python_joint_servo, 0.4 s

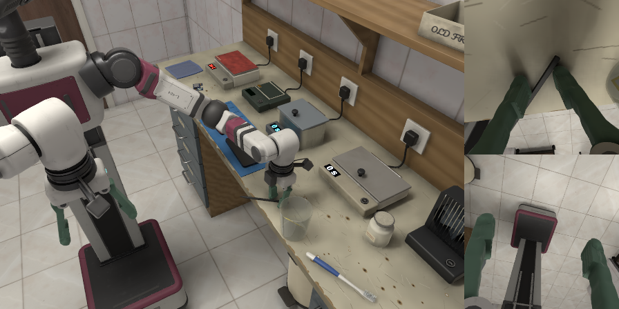R joints 103 -1 19 -157 115 -152, 524 52 326, 0 0 -100, 0 -100 0, 100. L joints 17 49 79 51 -99 92, 405 506 16, 0 -5 -100, 100 9 0, 28. Torso joints 740. Camera 974 120 808, -68 30 -67, 44 89 -5
right.servo_j([1.801, -0.009, 0.336, -2.748, 2.003, -2.648])
right.gripper.move(0.100)
left.servo_j([0.300, 0.857, 1.375, 0.884, -1.727, 1.608])
left.gripper.move(0.028)
torso.move(0.740)

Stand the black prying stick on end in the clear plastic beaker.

right.servo_j([1.795, -0.010, 0.353, -2.749, 2.012, -2.644])
left.servo_j([0.273, 0.850, 1.468, 0.886, -1.749, 1.768])
left.gripper.move(0.017)
